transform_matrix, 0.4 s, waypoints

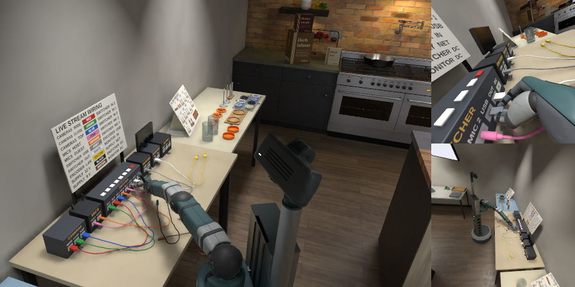R 394 -815 902, 78 -41 -48, -54 -83 -17, 3, tips 12 34 124, 17 59 126, 7 45 63. Base. Camera 266 827 2043, -17 -86 -48, -98 17 3
matrix: 0.325 -0.535 0.780 0.394 -0.386 -0.828 -0.407 -0.815 0.863 -0.169 -0.476 0.902; gripper: 0.003; thumb: 0.012 0.034 0.124; index: 0.017 0.059 0.126; middle: 0.007 0.045 0.063
base: 0.000 0.000 0.000

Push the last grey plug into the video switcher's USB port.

matrix: 0.359 -0.511 0.781 0.406 -0.315 -0.854 -0.414 -0.819 0.879 -0.097 -0.468 0.900; gripper: 0.000; thumb: 0.019 0.063 0.113; index: 0.021 0.030 0.113
